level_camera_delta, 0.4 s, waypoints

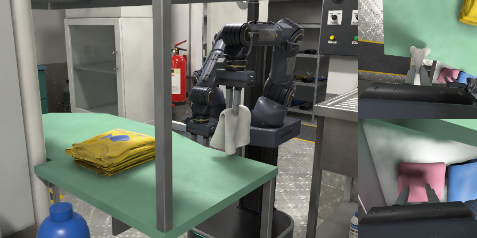R 82 494 1375, -2 100 1, -75 -2 66, 42. L 163 259 1095, -3 100 -4, -77 0 64, 12. Base. Camera 1267, 0 26 97, 100 0 0

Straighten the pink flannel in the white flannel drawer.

R530501482508512507503 L500500500500500500494 B500500500
